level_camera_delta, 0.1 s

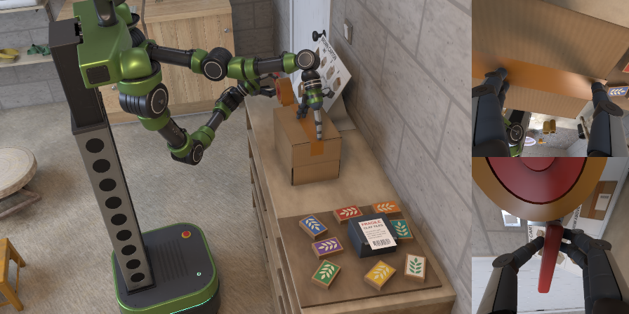R 108 1013 1801, 99 7 14, -5 99 -16, 17, tips 0 -16 145, 12 21 147, -12 15 146. L 194 985 1429, -10 100 -2, 33 1 -95, 126, tips 0 76 145, 12 -74 147, -12 -74 147. Base. Camera 1193, -5 61 79, 100 8 0

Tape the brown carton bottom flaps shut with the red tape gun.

R501476496510500501485t500517493i500476491m500485494 L499505501500500501500t500496501i500501500m500500500 B500500500
